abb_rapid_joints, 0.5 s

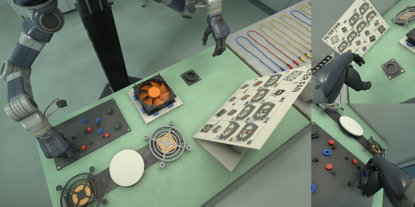R joints 84 52 -77 100 53 -69 0, 480 -376 6, 1 0 -100, 100 9 1, 6, tips 18 32 106, 18 61 108, 6 45 64, -10 42 57, -22 42 52. L joints 77 58 -52 117 59 -99 15, 422 349 146, 1 0 -100, -100 0 -1, 62, tips 15 -8 124, 23 -85 125, 6 -85 125, -10 -40 66, -22 -39 60. Torso joints 550. Base. Camera 785 -153 680, -40 24 -88, 51 86 0
T_ROB_R: MoveAbsJ [84.5,52.2,-76.9,99.8,53.4,-68.8,0.1], vmax, fine, tool0;
T_ROB_R: g_MoveTo 6.0;
T_ROB_R: Set_thumb [17.9,31.8,106.4];
T_ROB_R: Set_index [17.9,61.0,108.3];
T_ROB_R: Set_middle [6.3,44.6,64.4];
T_ROB_R: Set_ring [-10.1,41.9,57.4];
T_ROB_R: Set_little [-21.8,41.5,52.3];
T_ROB_L: MoveAbsJ [77.3,58.1,-51.6,117.5,58.6,-99.4,14.6], vmax, fine, tool0;
T_ROB_L: g_MoveTo 61.7;
T_ROB_L: Set_thumb [14.9,-8.3,124.4];
T_ROB_L: Set_index [23.4,-85.1,125.4];
T_ROB_L: Set_middle [5.8,-84.9,125.5];
T_ROB_L: Set_ring [-10.2,-40.5,66.0];
T_ROB_L: Set_little [-21.7,-38.9,59.8];
Set_torso [549.9];
Set_base [0.0,0.0,0.0];

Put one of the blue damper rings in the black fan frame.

T_ROB_R: MoveAbsJ [78.8,59.2,-71.6,105.5,57.2,-76.2,8.5], vmax, fine, tool0;
T_ROB_R: g_MoveTo 0.0;
T_ROB_R: Set_thumb [17.3,34.6,104.5];
T_ROB_R: Set_index [18.6,56.1,106.0];
T_ROB_R: Set_middle [6.3,44.6,64.3];
T_ROB_R: Set_ring [-10.4,41.4,57.9];
T_ROB_R: Set_little [-21.4,41.7,52.5];
T_ROB_L: Set_thumb [15.0,-8.3,124.4];
T_ROB_L: Set_index [23.4,-85.0,125.5];
T_ROB_L: Set_middle [5.8,-85.1,125.5];
T_ROB_L: Set_ring [-10.3,-40.4,65.9];
T_ROB_L: Set_little [-21.6,-39.2,59.2];
